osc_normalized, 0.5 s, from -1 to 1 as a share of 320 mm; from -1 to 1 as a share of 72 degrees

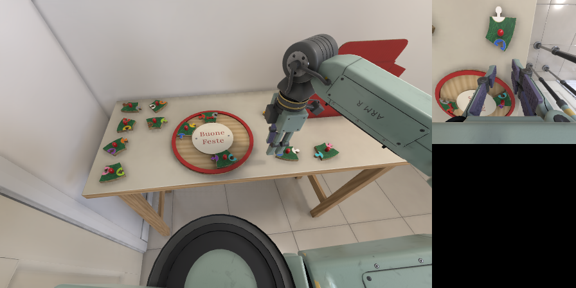R 558 -141 73, 0 1 -100, -98 -18 0, 30. Camera 231 5 471, 62 4 -78, 6 -100 0

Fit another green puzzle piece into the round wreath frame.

[0.070, -0.443, -0.001, -0.001, 0.002, -0.323, 0.49]
